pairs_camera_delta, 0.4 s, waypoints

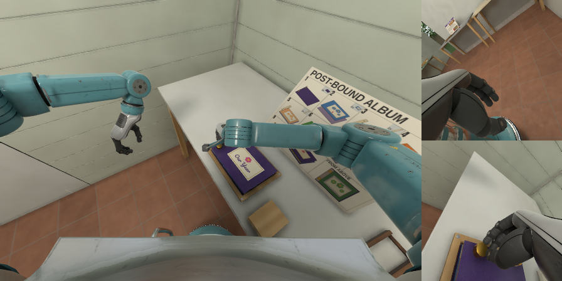R 44 13 573, 0 58 81, -11 -81 58, 0, tips 10 45 121, 24 63 125, 7 56 125. L -287 14 523, 0 59 81, 52 -69 50, 33, tips 15 -23 124, 24 -70 125, 7 -71 126. Base. Head 0 54. Camera 1360, 0 -58 -81

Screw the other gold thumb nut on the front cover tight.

R: position x=-4 y=+7 z=+1 rotation rx=+0.1 ry=+10.2 rz=+14.1 thumb thumb_x=+6 thumb_y=+3 thumb_z=+0 index index_x=-2 index_y=-8 index_z=-2 middle middle_x=-1 middle_y=-5 middle_z=-2 | L: position x=+0 y=+0 z=+0 grip=-1 thumb thumb_x=+0 thumb_y=+0 thumb_z=+0 index index_x=+0 index_y=+0 index_z=+0 middle middle_x=+0 middle_y=+0 middle_z=+0 | base forward=+0 left=+0 turn_left=+0.0
